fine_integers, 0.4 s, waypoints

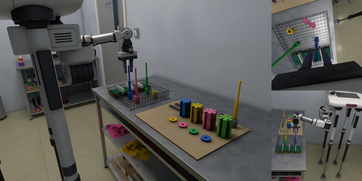R 606 265 201, 0 1 -100, -100 0 0, 30. Base. Camera 66 -739 471, 47 81 -33, 85 -52 -5
60605,26453,20128,-22180,22184,70,2967,0,0,0

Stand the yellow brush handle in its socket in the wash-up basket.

61210,24712,26238,-22179,22184,69,2966,-1,0,0
